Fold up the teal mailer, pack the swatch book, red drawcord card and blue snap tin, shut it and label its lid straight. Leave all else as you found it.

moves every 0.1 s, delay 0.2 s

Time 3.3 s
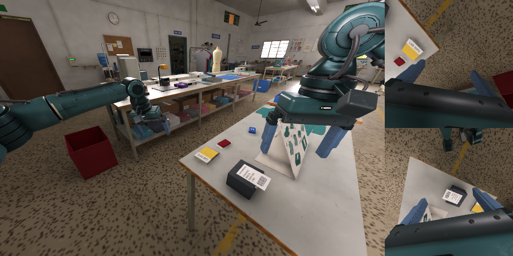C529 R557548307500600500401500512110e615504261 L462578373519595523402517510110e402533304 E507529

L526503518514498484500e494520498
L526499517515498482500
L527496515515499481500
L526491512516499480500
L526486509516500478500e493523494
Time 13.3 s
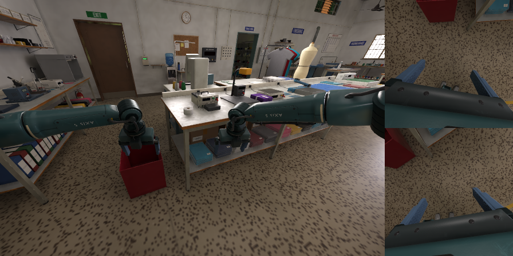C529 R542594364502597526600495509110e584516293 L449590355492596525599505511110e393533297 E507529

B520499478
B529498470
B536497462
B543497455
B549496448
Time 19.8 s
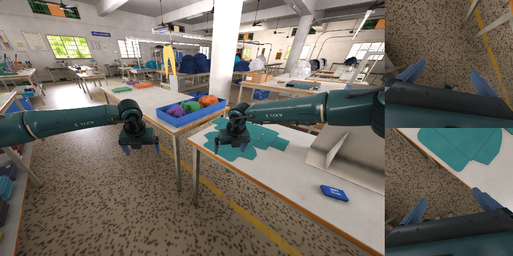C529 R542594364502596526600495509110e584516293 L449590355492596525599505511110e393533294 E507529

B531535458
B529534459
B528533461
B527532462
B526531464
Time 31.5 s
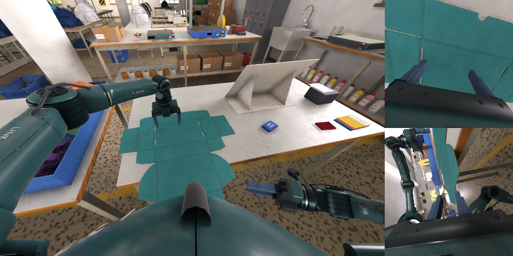C545 R546609291406520528521598501030e635543241 L470615370500600500598500521100e425545312 E501545

R465527496 L500511501
R465519496
R467511495500500500500 L499505500
R470504494
R472501494
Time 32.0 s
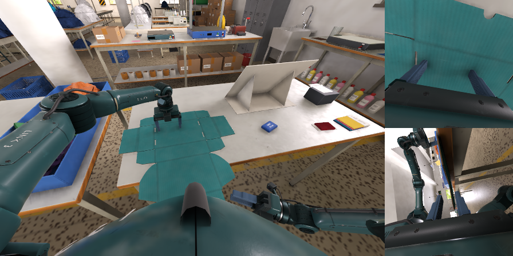C545 R533620289405500531500600501030e629561257 L470621371499600500598500521100e427548312 E501545

R475500495
R485500497
hold
hold
hold
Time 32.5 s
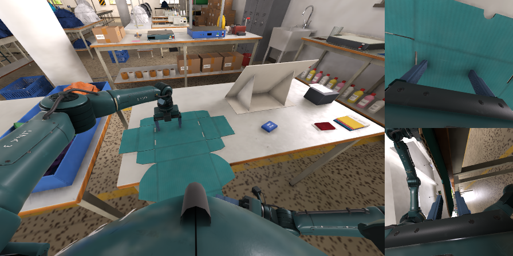C545 R519621286405500531500600501030e625569260 L470621371499600500598500521100e427548312 E501545

hold
hold
R500501501
hold
R500500501
hold
hold
R500500501500500500470
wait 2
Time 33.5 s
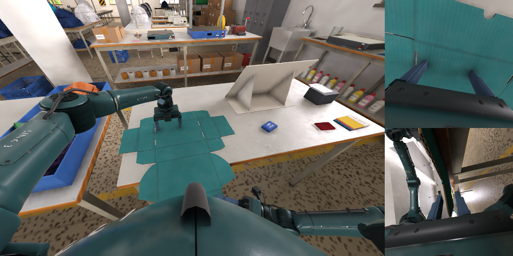C545 R520621286405500531500600500030e625569260 L470621371499600500598500521100e427548312 E501545

hold
hold
hold
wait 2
R500508502501500500500 L500509500
R501514503503499500500 L500512501
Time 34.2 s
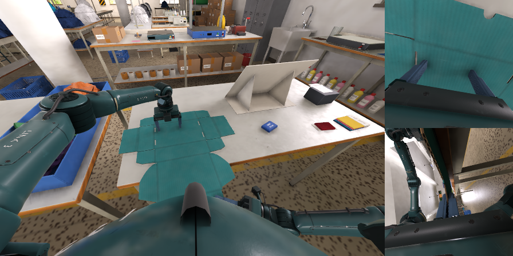C545 R520620287405499531499600501002e625569260 L470621371499600500598500521100e427548312 E501545

R501518506505499500500e491511510
R500520507507499500500
R499520510509499501500 L500513500
R499519511511499501500
R498517515511499500500
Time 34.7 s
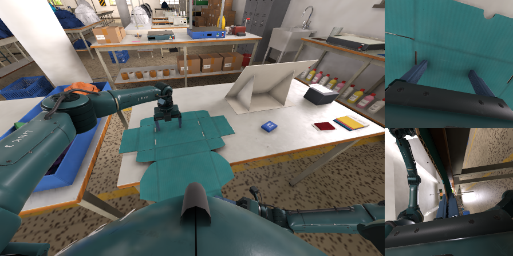C545 R520625288405493531496599511003e621573263 L470621372500600500598500521100e428548313 E501545

R497513519511500500500
R497505522508500500500
R496496524504500499500
R496484522498500498500
R495475519493501497500e511479505
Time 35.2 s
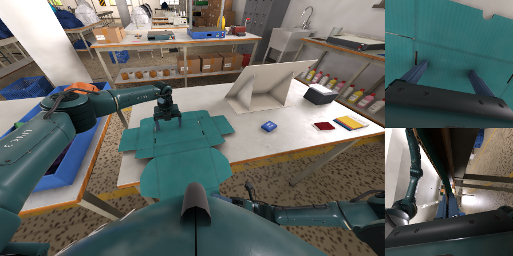C545 R519630293406482527491594533003e615581267 L470620372500600500598500521100e428548313 E501545

R495468515488501497500e515473503 L501513497499501499500
R496466513485501496500e516471499
R496465512483501496500e517470496
R496464512481502495500e516469495
R496464514480502495500
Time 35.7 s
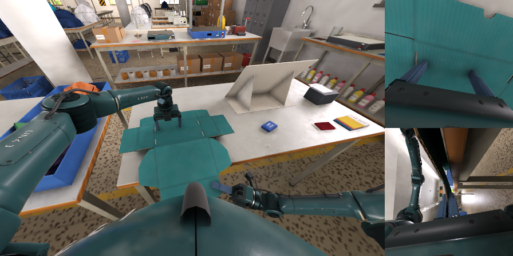C545 R518617299405491529496599516002e622568267 L470621372499600501598500522100e428548313 E501545

R496464517481502495500
R495464522482502496500
R494465526482502496500
R494466528483501496500
R494466528483501496500
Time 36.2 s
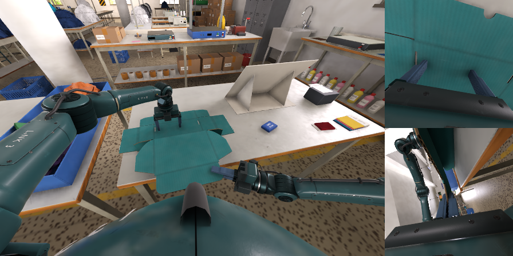C545 R516600305405506529503599487002e627555266 L470621372499600501598500522100e428548313 E501545

R494469530481501495500
R493473533479501495500
R493476536477501495500
R493477537476501494500e467437531
R493480539476501494500e463443527
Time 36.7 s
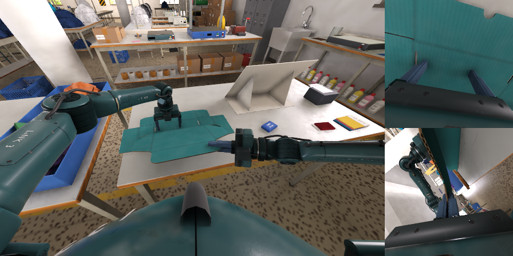C545 R513582319406524523510587452002e622529279 L470621372499600501598500522100e428548313 E501545

R493484540477501494500e459451524
R493487541477502494500e456461523
R493489541477502494500e457472521
R494494538479502494500e462485520
R496501534482502494500e470496518
